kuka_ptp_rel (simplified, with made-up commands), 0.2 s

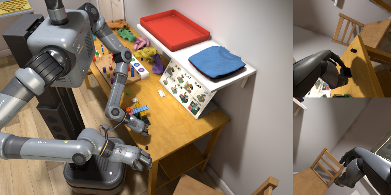R joints -50 53 32 129 -139 25 -153, 419 -413 298, 47 -6 -88, 87 -15 47, 44, tips 17 16 124, 26 77 125, 6 77 125, -13 40 67. L joints 36 10 -104 80 -24 -80 79, 402 -92 46, 45 34 -83, -81 55 -21, 15, tips 16 -24 123, 25 -67 124, 6 -45 64, -13 -42 57. Torso joints 772. Base. Camera 465 -776 1045, -5 69 -72, 100 8 1

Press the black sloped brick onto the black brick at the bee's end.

R: PTP_REL {A1 -0.06, A2 0.00, A3 0.03, A4 0.01, A5 0.03, A6 -0.05, A7 -0.01}
R: GRIP(44.8)
L: PTP_REL {A1 0.58, A2 -3.13, A3 -2.34, A4 -4.98, A5 -2.02, A6 -2.97, A7 -2.62}
L: GRIP(0.1)
